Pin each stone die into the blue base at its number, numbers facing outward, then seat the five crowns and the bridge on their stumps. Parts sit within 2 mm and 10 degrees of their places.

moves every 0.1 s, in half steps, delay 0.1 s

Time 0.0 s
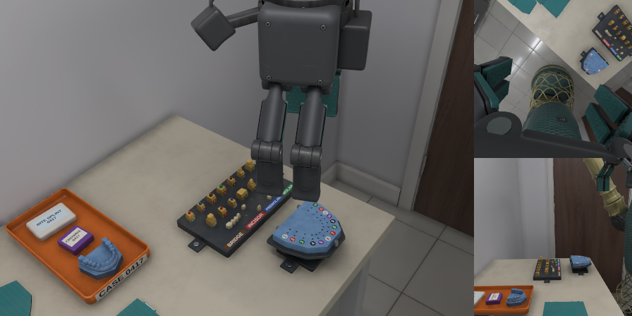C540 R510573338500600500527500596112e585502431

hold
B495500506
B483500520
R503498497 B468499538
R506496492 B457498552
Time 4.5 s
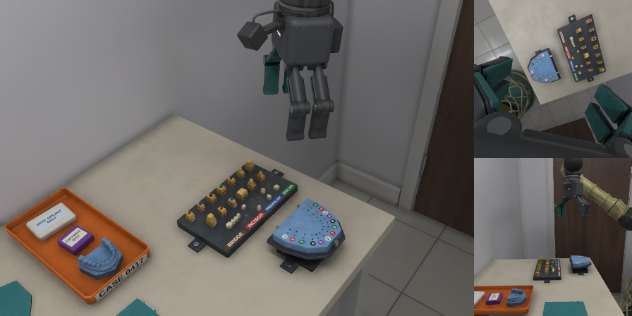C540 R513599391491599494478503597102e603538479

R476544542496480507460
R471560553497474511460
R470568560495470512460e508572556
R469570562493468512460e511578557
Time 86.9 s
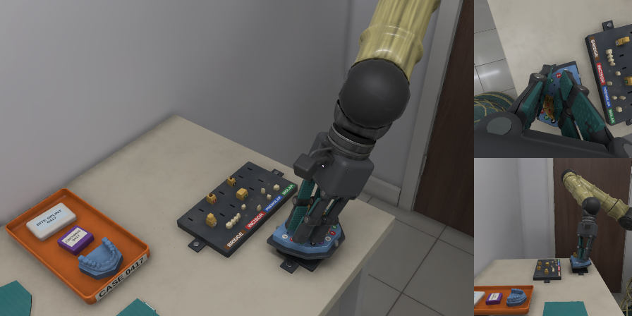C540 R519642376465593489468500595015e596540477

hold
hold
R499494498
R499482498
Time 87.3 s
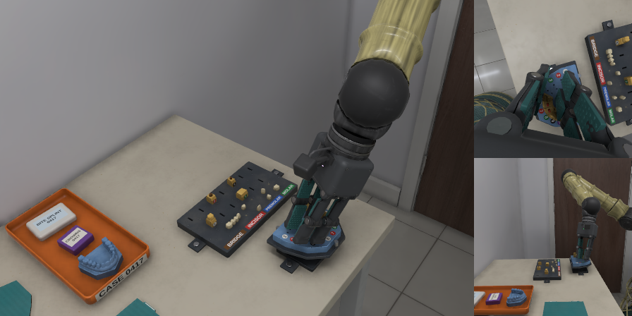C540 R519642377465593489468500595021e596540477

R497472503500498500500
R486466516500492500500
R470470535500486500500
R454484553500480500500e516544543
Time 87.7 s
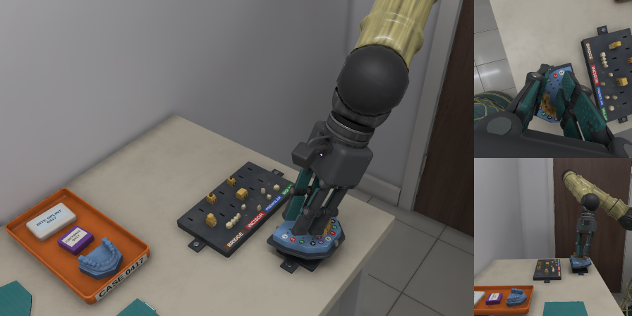C540 R515635380466593487463500593021e600541481

R443496567500476500500e513556548
R438500572500474500500e510556545
R438498572501474502500e508552539
R440498570501474502500e504548532
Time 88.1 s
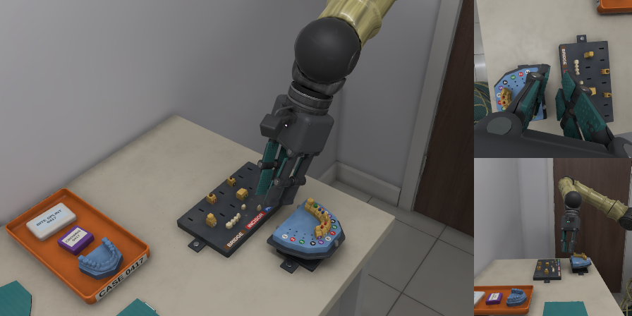C540 R504634394469593481448500585021e602553491

R440500570501474502500e500544525
R440502572501474502500e497542521
R445514566501474502500e492540517
R457536550501476502500e487540512
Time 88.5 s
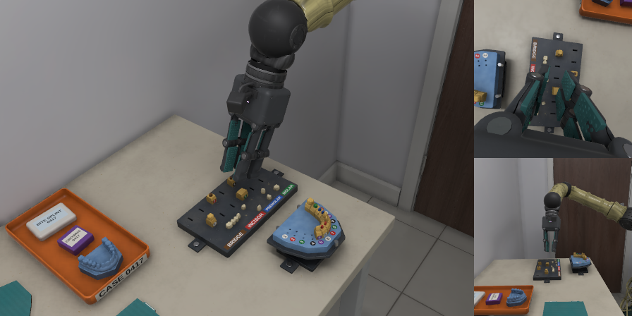C540 R491635410473593475432500573021e601563495

R470550535501482502500
R482546519500490500500
R493530506500494500500
R500514500
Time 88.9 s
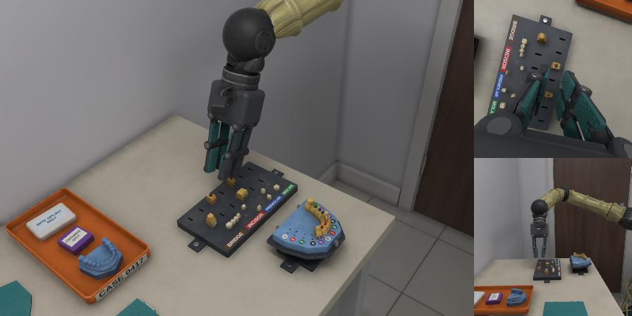C540 R485645417477593471423501564021e598568496

hold
hold
hold
hold
hold
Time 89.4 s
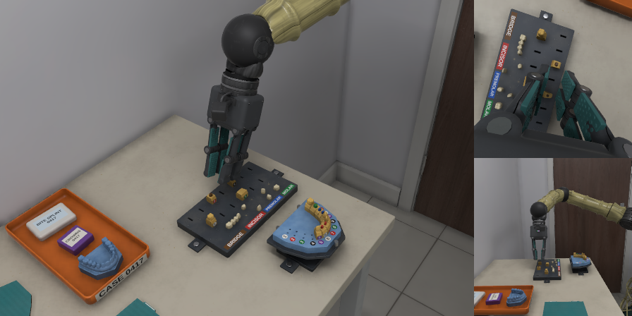C540 R485646417476593471423500564021e598569496

R501498498
hold
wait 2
R500512500
R500524500
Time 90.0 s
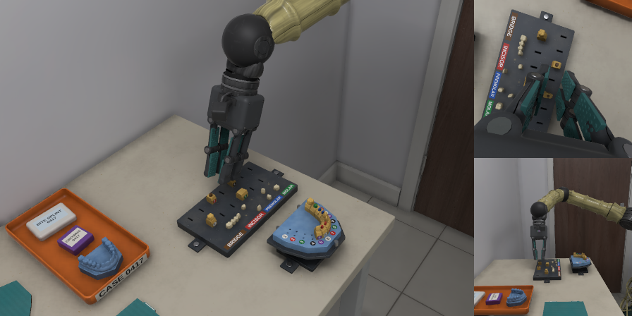C540 R485646416476593471423500564021e598569496

R500528500
R500522500
hold
R499502498
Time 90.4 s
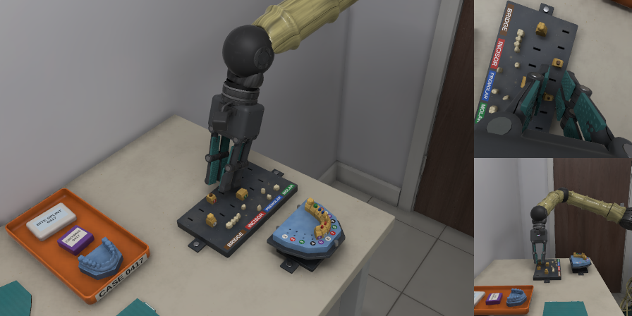C540 R485651417477593471423500564021e597570496

hold
hold
R502500499501500502489
hold
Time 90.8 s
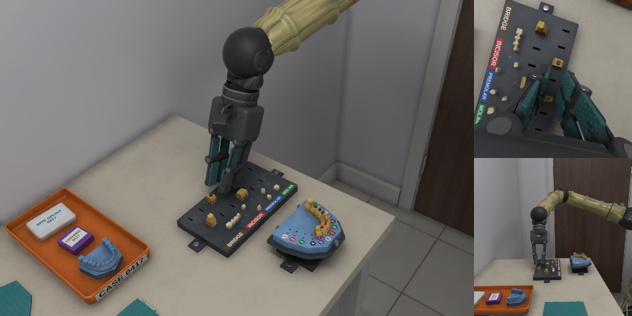C540 R485651417476593471423500564015e598570496

R499498498500500500500
R499498498
R499498498500500500494
hold
hold
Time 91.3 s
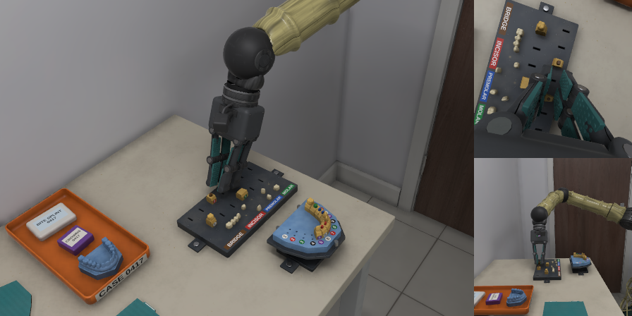C540 R485651417476593471423500564015e598570496

R502486499
R501470498500502500500e504496501
R504448493500508500500e510486499
R509434487500516500500e513470495
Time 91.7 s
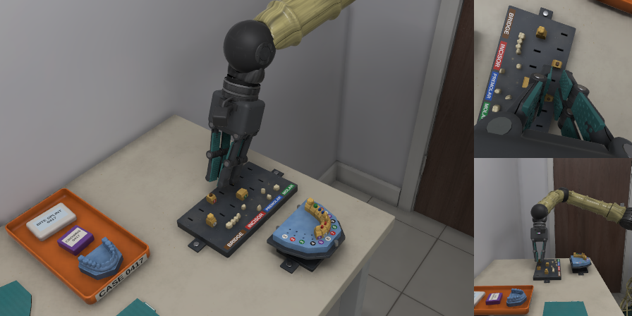C540 R486645416475593472425500566015e599568497

R519428476502524499500e516458490
R526432466502530499500
R534454456500534500500
R540474446499534498500
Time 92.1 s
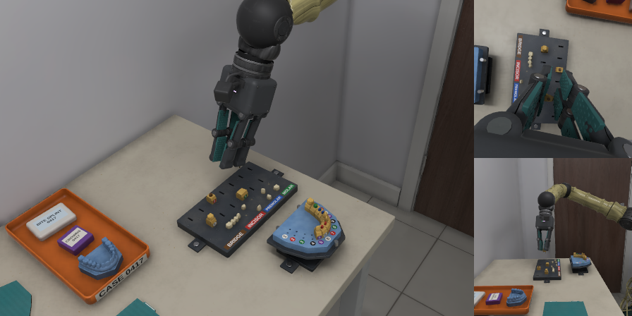C540 R491631409469593478441499581015e603558494

R543490443499534498500e502454475
R546498440500534500500e499456471
R548500440500534500500e495450466
R546500440499534498500e491446459
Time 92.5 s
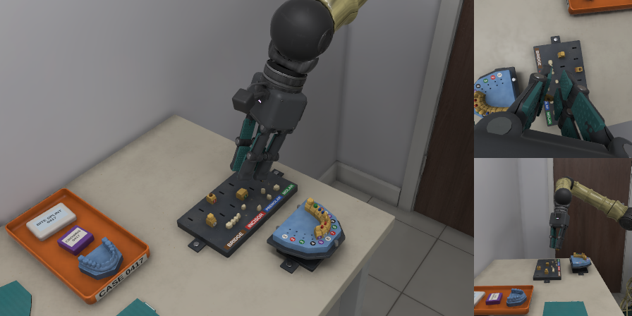C540 R501630397465593487464499593015e603547487

R546500440499534498500e490444453
R548500440500534500500e488444447
R548500440500534500500e489442441
R545504445499532498500e486446440
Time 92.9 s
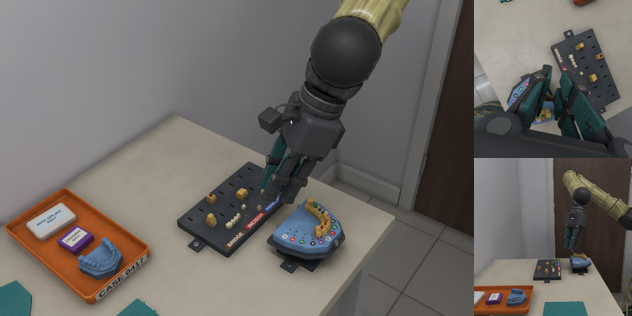C540 R511630384462593497489499599015e600535476

R532520458499526498500e479466452
R519536476500516500500
R508538492
R503528497498502501500
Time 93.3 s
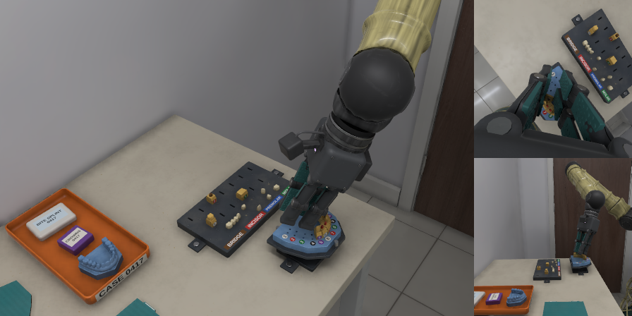C540 R516636378463593502502499600015e596530467

hold
R500504500
R500500500
hold
hold
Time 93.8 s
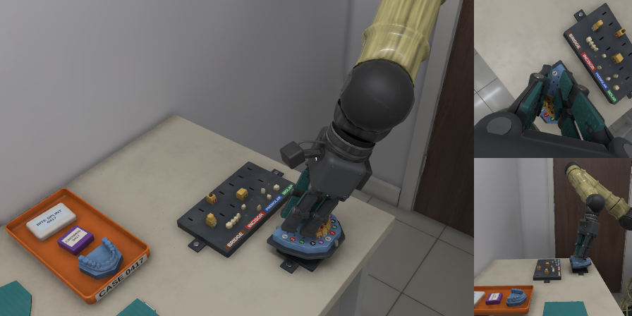C540 R516638378462593501503500600015e595530467

R502500499
R504502501
R502504499
R500504500
R500504500
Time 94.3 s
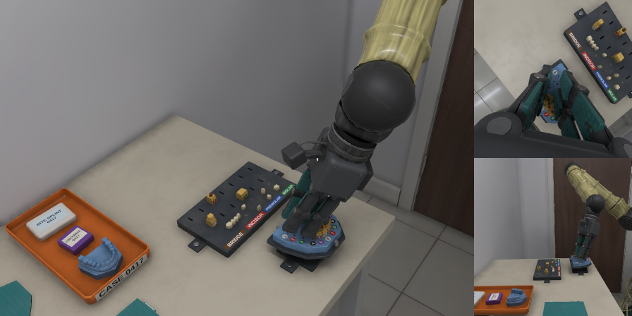C540 R516639378462593501503500600015e595530467

R502506499
R502508499
R499510498
R499510498
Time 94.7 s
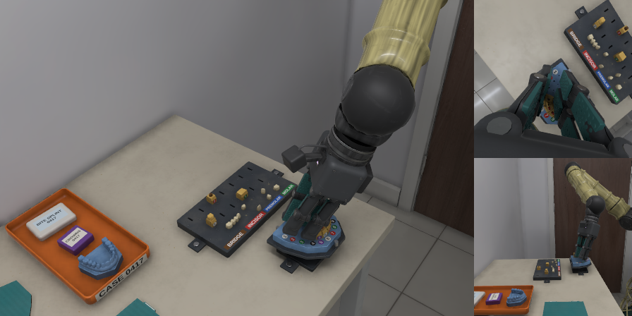C540 R517641378462593501503500600015e594530467

R500508500
R500506500
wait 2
R500500500
hold
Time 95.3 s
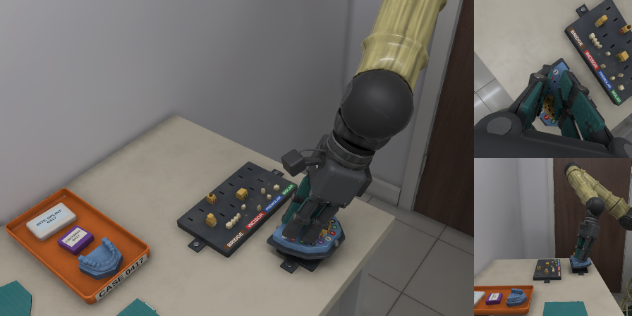C540 R517642378462593501503500600015e594531467

hold
hold
R500500500500500500510
R500500500500500500506
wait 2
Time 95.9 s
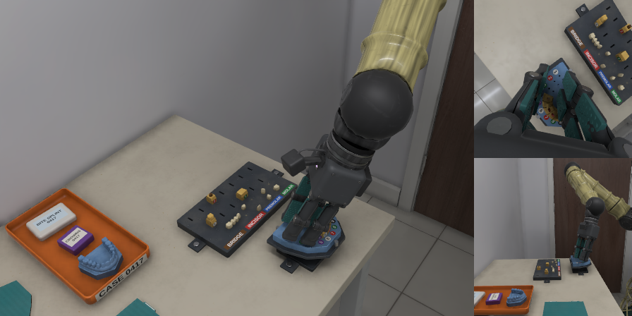C540 R517642378462593501503500600022e594531467

R499494498
R501482498
R499470502502496499500
R488464511502488499500
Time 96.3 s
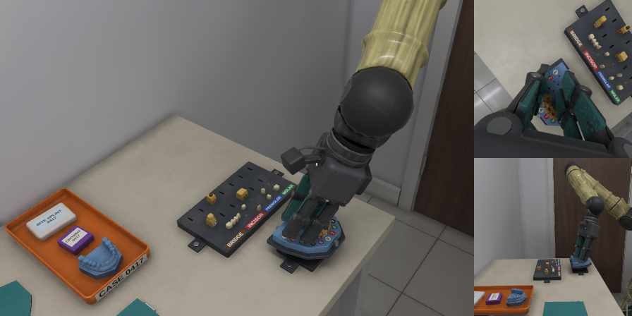C540 R517639378462593501502500600021e596530467

R479468522500480500500
R468484535500472500500e517542556
R462496543500468500500
R458500546500466500500
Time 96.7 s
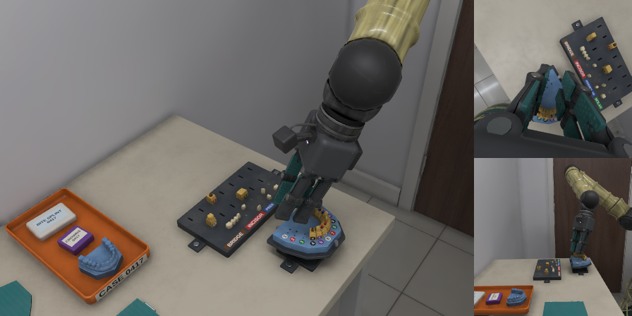C540 R511634384463593495485499599021e600537477

R460498546500464500500
R462498545500464500500
R460500546501466502500
R460500546501466502500e504554538
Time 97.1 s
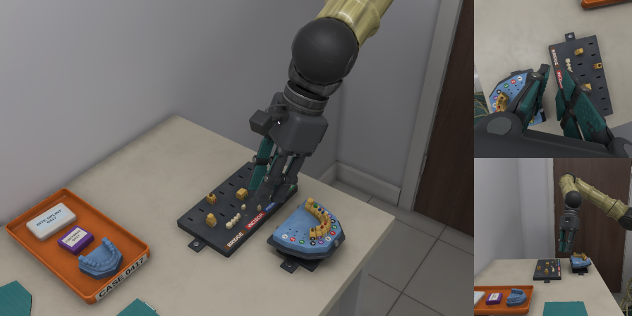C540 R502634394466593485459500591021e602548487

R462500543500464500500
R464508543500464500500
R467520538501466502500
R475536529501468502500
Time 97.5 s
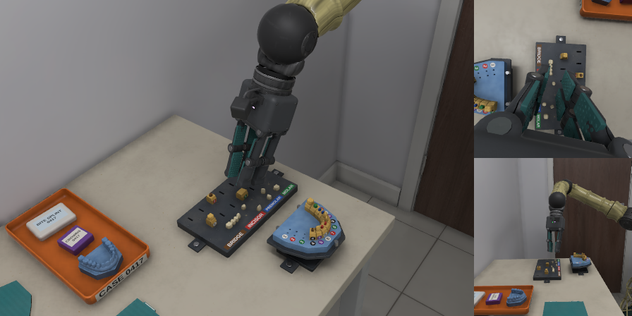C540 R494635404471593476437500577021e601559493

R483544521500472500500
R491542513500482500500
R495530505501490502500
R500514500
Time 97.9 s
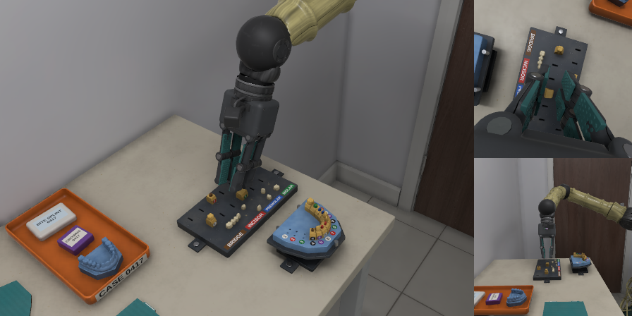C540 R491644408476593472424500565021e599565495

Re499508502
hold
R499498498
R499502498500498500500
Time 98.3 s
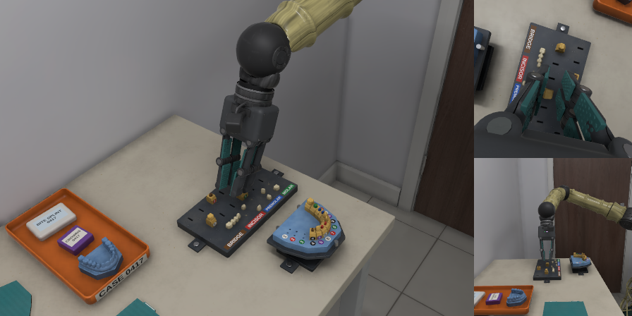C540 R491646408476593472423499564021e599566495

R499514498500496500500
R499526498500496500500
R499526498
R502520499
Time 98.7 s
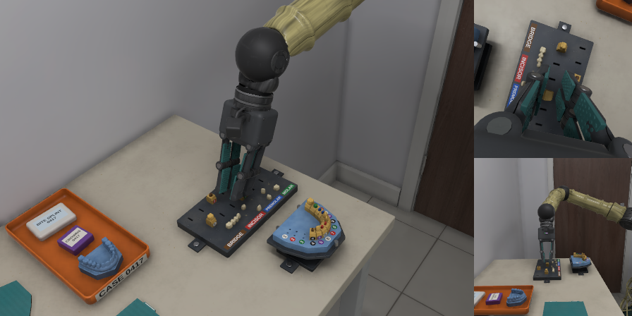C540 R491649408476593471422500562021e597567495

hold
hold
hold
R499500498500500500489
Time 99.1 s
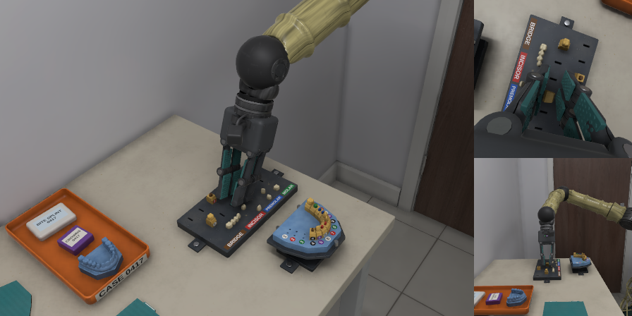C540 R491651408476593471422500562021e597567495

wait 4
R500498500500500500494
hold
hold
R501484498
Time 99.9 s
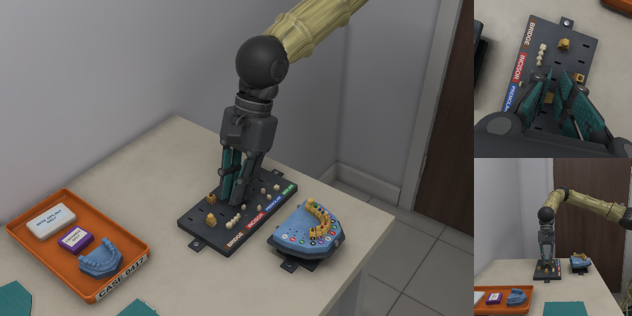C540 R491651408476593471422500562015e597567495

R501468498502502499500
R505452495502510499500e510482497
R506446490500520500500
R509442487500528500500
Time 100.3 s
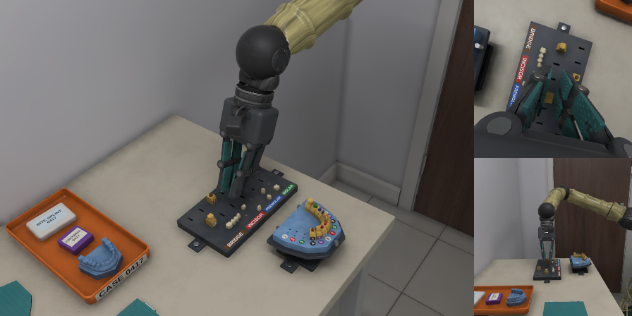C540 R491644408475593473425499566015e599563495

R512444482499534498500
R515454477500536500500
R517468477500536500500e507458480
R520478474500536500500e505460478
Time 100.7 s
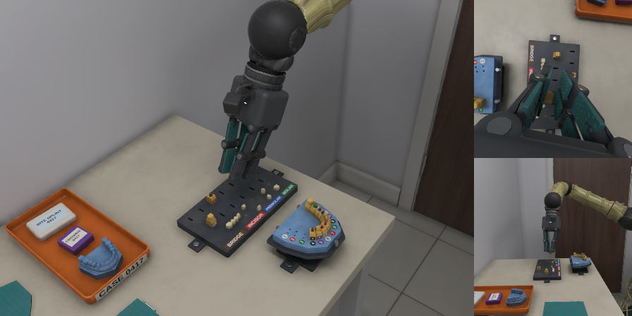C540 R494633404468593480444499583015e602553491

R523486471499536498500e501458473
R524492467500536500500e498454468
R526498466502536499500e495452464
R526500466500536500500
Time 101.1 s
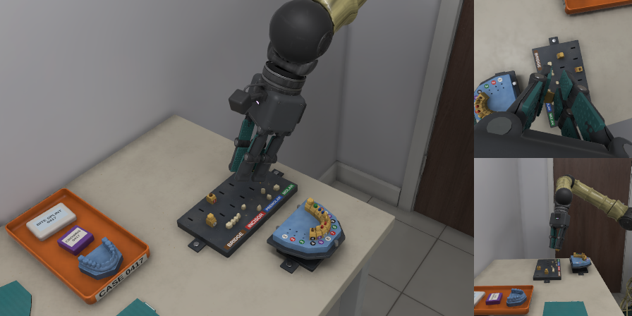C540 R499630397464593489469499595015e602543484

R526500466499536498500
R528498466499536498500
R528500466500536500500e491456451
R528500466500536500500e489458451
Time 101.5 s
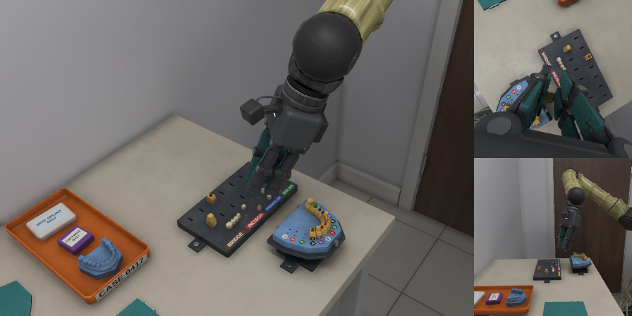C540 R505630390463593499497500600015e600533474

R528500466500536500500e488458447
R528500466500536500500e487456443
R528504466500534500500e487462443
R522520475499528498500
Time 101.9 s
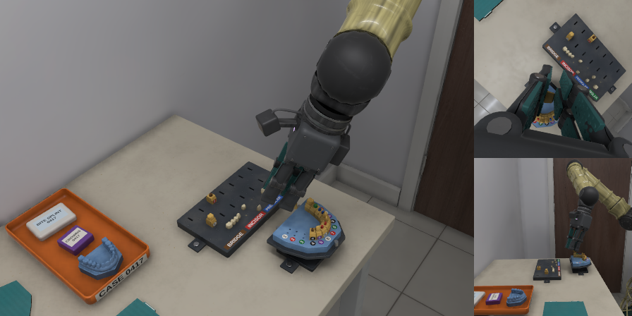C540 R511630383463593510524499597015e598523462

R515534486499520498500
R506536492500510500500
R501528498500504500500
R500516500
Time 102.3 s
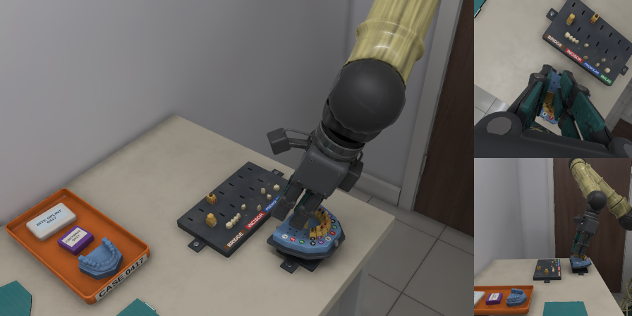C540 R514637380465593514536499593015e593522455

hold
R502500499
hold
hold
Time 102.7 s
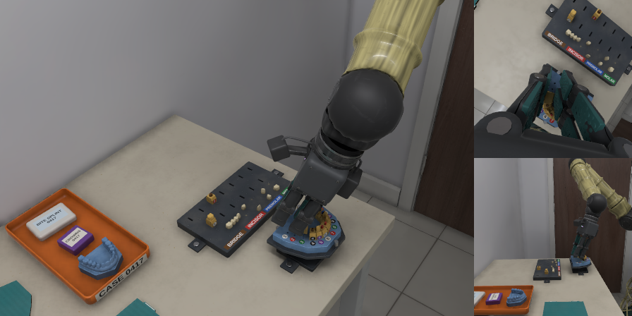C540 R514638380466593514536499593015e593522455

R502502499
R504502499e497504505
R503502497
R501504498
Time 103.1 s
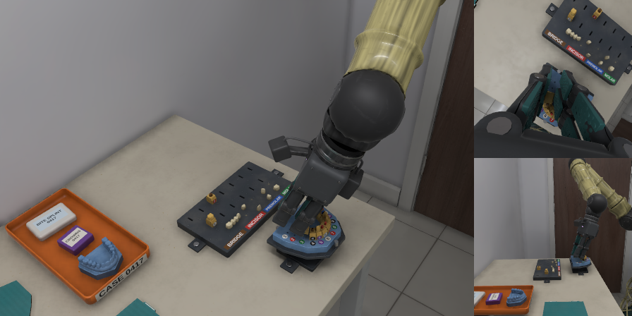C540 R514638380466593514536499593015e593522456

R500506500
R500504500
R500506500
R500508500
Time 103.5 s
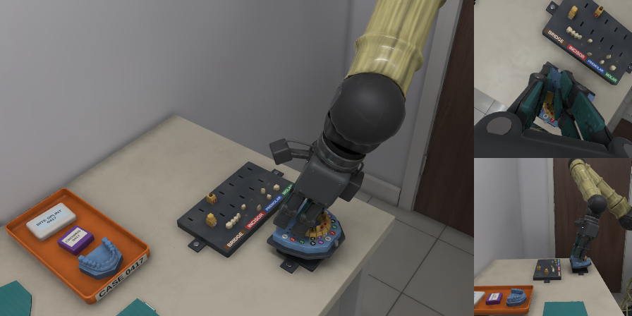C540 R514640380466593514536499593015e592523456

R499510498
R501510498
hold
hold
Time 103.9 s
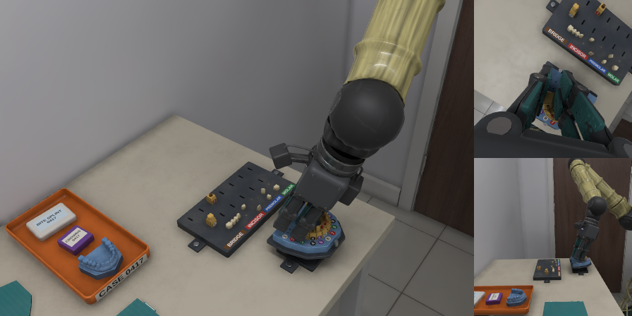C540 R514642380465593514536499593015e591523455

hold
R500500500500500500500
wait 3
R499500498500500500510
R499500498500500500506
hold
